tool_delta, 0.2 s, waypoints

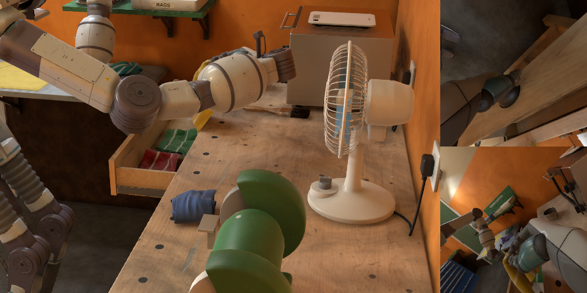R -16 573 1842, -93 30 20, 22 3 98, 0, tips 22 51 152, 30 69 154, 6 68 153. L -257 839 2070, 87 -13 -47, -6 -98 17, 0, tips 83 -118 98, 33 -101 130, 7 -105 137. Base. Camera 1614, 0 42 91, 100 -1 0

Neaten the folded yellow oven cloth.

R508498496500499500501t501510497i499492497m500499499 L500491498501500500501t500499499i500508498m500501499 B500500500
